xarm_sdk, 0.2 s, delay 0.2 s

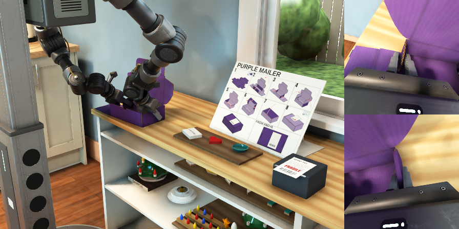R 472 -62 24, 62 4 -78, 7 -100 1, 9. L 463 150 38, 78 4 -62, 6 -100 0, 18. Base. Camera -579 -1349 634, 62 71 -34, 75 -66 -1
right.set_servo_cartesian([472.2, -61.6, 23.8, 179.3, -38.6, 4.6])
right.set_gripper_position(70)
left.set_servo_cartesian([463.2, 149.7, 37.6, 179.6, -51.8, 3.6])
left.set_gripper_position(141)
base.move(0.0, 0.0, 0.0)

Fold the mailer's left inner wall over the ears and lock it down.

right.set_servo_cartesian([472.3, -61.5, 21.7, 179.3, -38.6, 4.6])
right.set_gripper_position(1)
left.set_servo_cartesian([434.1, 160.2, 95.6, 171.5, -40.7, 8.9])
base.move(-0.1, 0.0, 0.0)
